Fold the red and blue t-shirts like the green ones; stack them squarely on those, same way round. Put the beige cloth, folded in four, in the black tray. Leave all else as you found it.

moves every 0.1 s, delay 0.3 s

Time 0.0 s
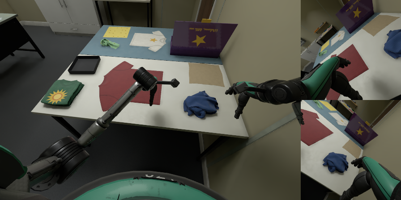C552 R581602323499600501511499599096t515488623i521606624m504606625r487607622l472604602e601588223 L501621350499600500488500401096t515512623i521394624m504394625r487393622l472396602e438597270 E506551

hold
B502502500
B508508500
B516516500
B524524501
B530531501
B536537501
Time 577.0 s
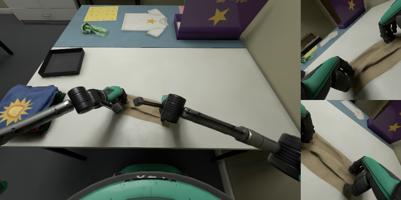C558 R512624309495599491520510597036t515518625i521562626m504575625r487576622l473578609e590585259 L466625321510599502464506407015t515468625i521438625m504438625r487437622l473435609e384569246 E500551

hold
Ri500494500
Ri500488496
Ri500488496
hold
Ri499494497
hold
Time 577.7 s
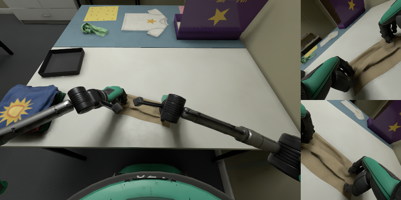C558 R512624309495599491520510597030t515518625i521551623m504575625r487576622l473578609e590585259 L466625321510599502464506407015t515468625i521438625m504438625r487437622l473435609e384569246 E500551

hold
hold
hold
Rt502516500i500498498
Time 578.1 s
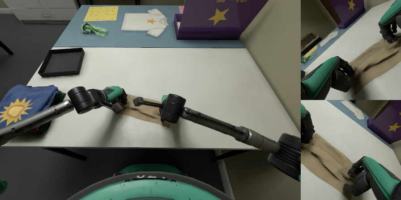C558 R512624309495599491520510597027t515518625i520545620m504575625r487576622l473578609e590585259 L466625321510599502464506407015t515468625i521438625m504438625r487437622l473435609e384569246 E500551

Rt501513501
Rt501514501i500498498
Rt501511500i500498498
Rt501508499
hold
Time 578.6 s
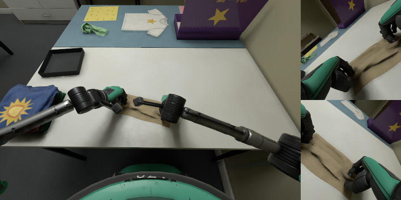C558 R512624309495599491520510597016t516528625i520543618m504575625r487576622l473578609e590585259 L466625321510599502464506407015t515468625i521438625m504438625r487437622l473435609e384569246 E500551

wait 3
L501501500
L501502500
L502502500
L502502500
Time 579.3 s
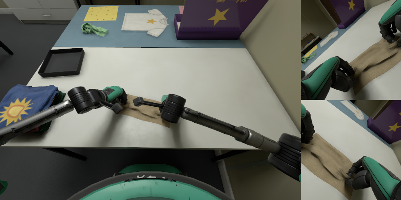C558 R512624309495599491520510597012t516533626i520545619m504575625r487576622l473578609e590585259 L466625321510599502464506407015t515468625i521438625m504438625r487437622l473435609e384569246 E500551

hold
hold
hold
Li500506500
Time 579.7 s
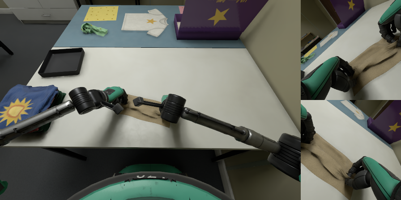C558 R512624309495599491520510597012t516533626i520545619m504575625r487576622l473578609e590585259 L467626321510599502464506407015t515468625i521438625m504438625r487437622l473435609e385570246 E500551

hold
Li500506500
Li500506499
hold
hold
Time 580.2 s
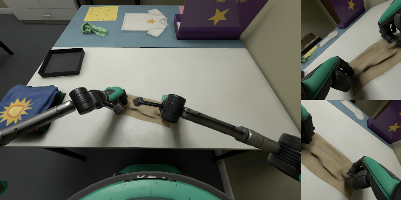C558 R512624309495599491520510597012t516533626i520545619m504575625r487576622l473578609e590585259 L467626320510599502464506407013t515468625i521443625m504438625r487437622l473435609e385570246 E500551

hold
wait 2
Lt501487498i500503498
hold
Lt501489498i500503498
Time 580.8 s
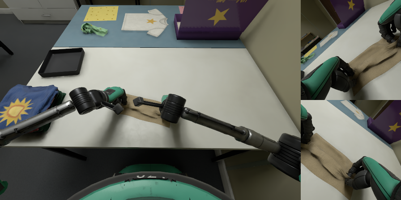C558 R512624309495599491520510597012t516533626i520545619m504575625r487576622l473578609e590585259 L467626320510599502464506407010t515468625i521448625m504438625r487437622l473435609e385570246 E500551

Li500504498
hold
hold
hold
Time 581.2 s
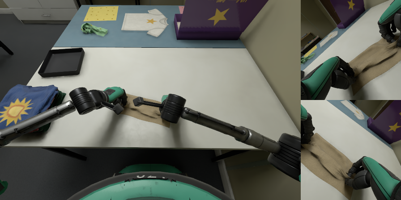C558 R512624309495599491520510597012t516533626i520545619m504575625r487576622l473578609e590585259 L467626320510599502464506407002t516460624i521448624m504438625r487437622l473435609e385570246 E500551

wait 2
R500500499 L500497500
R500497499 L500495500
R501495499 L500492500
R501493500 L499491500
R501491500 L499490500
R500490500e501497505 L499490500
R500490500 L500489500
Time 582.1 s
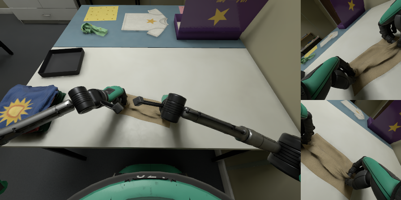C558 R513623309495599490520511597013t516533626i520545619m504577626r487576622l473578609e590585259 L467624320510599502464506407002t516460624i521448624m504438625r487437622l473435609e384569246 E500551

R500490500 L500489500
R501490500 L499490500
R500491499 L499491500
R500493499 L500492500
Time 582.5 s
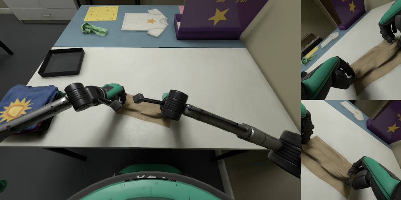C558 R513619309495599490520511597013t516533626i520545619m504577626r487576622l473578609e590584260 L467619320510599502464506407002t516460624i521448624m504438625r487437622l473435609e383568247 E500551

R500494500 L500493500
L500496500
hold
hold
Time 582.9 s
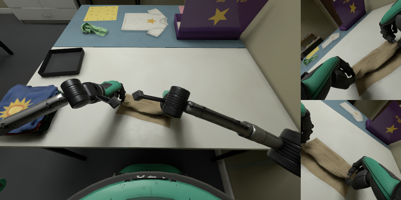C558 R513616309495599490520511597013t516533626i520545619m504577626r487576622l473578609e590583261 L467616320510599502464506407002t516460624i521448624m504438625r487437622l473435609e383566247 E500551

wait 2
R500498500501500500500 L499497501
R500496500503500499500 L497494501
R500494500504500499500 L496492502501500499500
R500493500504500499500 L496491502502500499500
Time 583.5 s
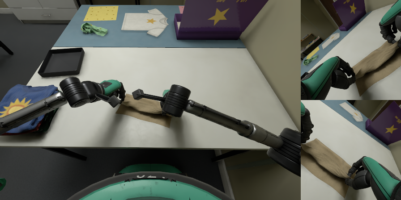C558 R513615309495599490520511597013t516533626i520545619m504577626r487576622l473578609e590583261 L467615320510599502464506407002t516460624i521448624m504438625r487437622l473435609e383566247 E500551

R500492501504500499500 L496490502
R500491502504499499500 L496489503502500499500
R500490503505499499500 L497488504502500499500
R501490503506500499500 L498488504502500499500
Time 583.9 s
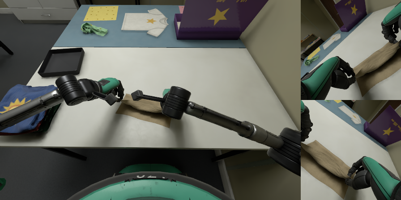C558 R513613309496600495520505598013t516533626i520545619m504577626r487576622l473578609e590583262 L465612321511599504464507407002t516460624i521448624m504438625r487437622l473435609e381564247 E500551

R501489503506500499500 L499487504502500499500
R501489503505500499500 L499487505502500499500
R501488504505500499500 L500487506502500499500
R501488505505500499500 L500487506503500500500e498494504
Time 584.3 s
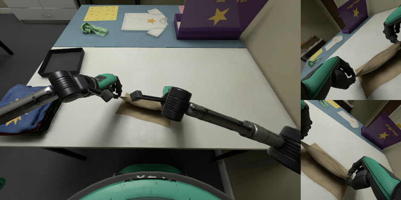C558 R513609311497600503520498598013t516533626i520545619m504577626r487576622l473578609e590582263 L464607323512599506464510407002t516460624i521448624m504438625r487437622l473435609e380562247 E500551

R501488507505500499500 L500488506503501500500e498494504
R501489507505500499500 L500489506502500499500
R501489506504500499500e502494505 L500490506501500499500
R502490506504500499500e502494505 L501491505502500499500
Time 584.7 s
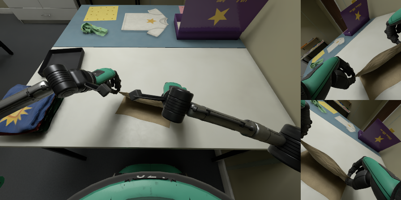C558 R514605312498600509520491598013t516533626i520545619m504577626r487576622l473578609e590581264 L464603325513599509464513408002t516460624i521448624m504438625r487437622l473435609e380561248 E500551

R502491506503500499500 L501492505
R501494505503500500500 L501494504
R500495503
R501498501
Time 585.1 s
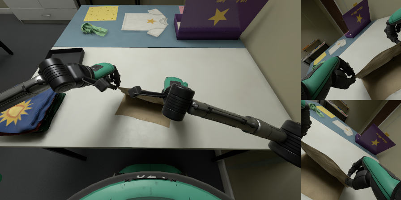C558 R514601315500599515520485597013t516533626i520545619m504577626r487576622l473578609e590580266 L464599328514598512464516408002t516460624i521448624m504438625r487437622l473435609e380559249 E500551

hold
hold
hold
hold
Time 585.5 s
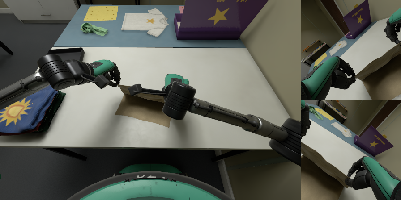C558 R515599317500598518520483596013t516533626i520545619m504577626r487576622l473578609e591579266 L464597329514598512464517408002t516460624i521448624m504438625r487437622l473435609e380559249 E500551

hold
L500499500
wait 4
R499501498 L499501497501500499500
R499502495501499499500 L498503495502500499500
R498503493502499499500 L497505493
R499503493503500499500 L498505493502500500500
R499505492503500500500 L497505492502500499500
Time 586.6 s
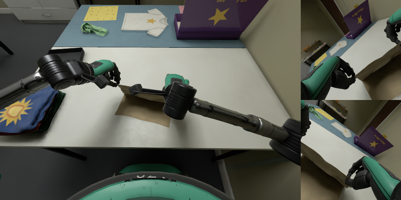C558 R515599317500598518520483596013t516533626i520545619m504577626r487576622l473578609e591579266 L464597329515598513464517408002t516460624i521448624m504438625r487437622l473435609e380559249 E500551

R499506492503500500500 L497506491502500499500
R498506491503500500500 L496507491502500499500
R498506491503500499500 L497508491502500499500
R498507491503499499500 L497508491503500499500
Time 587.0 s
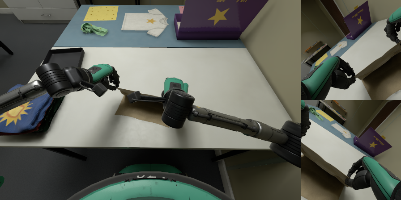C558 R514601314501598522519479596013t516533626i520545619m504577626r487576622l473578609e591580264 L463599325516597516464521409002t516460624i521448624m504438625r487437622l473435609e377557244 E500551

R498508491503499499500 L497509490503500499500
R498509491504500499500 L496510490503500499500
R498510491504500499500 L497511490503500499500
R498510491504500499500 L498512490504500499500
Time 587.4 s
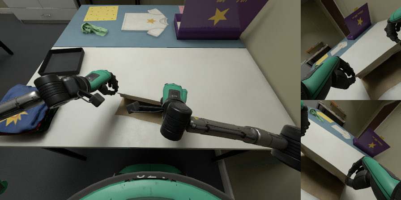C558 R513603310501597526518474595013t516533626i520545619m504577626r487576622l473578609e592581262 L462603322517597519465525410002t516460624i521448624m504438625r487437622l473435609e375554240 E500551

R498511491504500499500 L498513490504500498500
R498511491504500499500 L497513490504500498500
R498511492505500500500e500502497 L497513491503500499500
R498511493505500500500e500501498 L498513493503500499500
